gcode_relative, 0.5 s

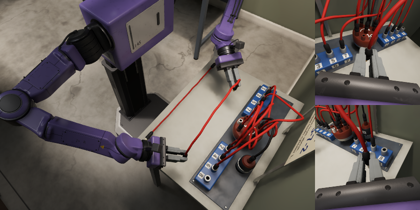R 539 -261 151, 66 62 -43, 68 -73 0, 14. L 509 102 167, 75 -49 -44, -55 -84 0, 14. Base. Camera 645 -455 867, -37 34 -86, 73 69 -4

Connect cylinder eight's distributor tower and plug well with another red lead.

T1 G91 G1 X71.6 Y15.9 Z-23.6 A-0.1 B-0.3 C-5.9 S0.0
T2 G91 G1 X74.9 Y-35.3 Z-14.6 A-0.2 B-0.4 C6.3 S0.0
